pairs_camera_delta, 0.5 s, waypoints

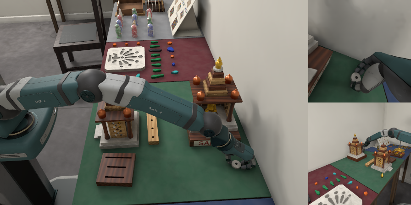R 292 212 877, 8 66 75, 94 19 -27, 30, tips 15 22 124, 24 65 126, 6 69 126. Base. Camera 766, -4 -75 -66

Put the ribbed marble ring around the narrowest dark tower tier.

position x=+0 y=+0 z=+0 rotation rx=-0.1 ry=+0.0 rz=+0.0 grip=-17 thumb thumb_x=+1 thumb_y=+5 thumb_z=-1 index index_x=+0 index_y=+0 index_z=-1 middle middle_x=+0 middle_y=-4 middle_z=+0 | base forward=+0 left=+0 turn_left=+0.0
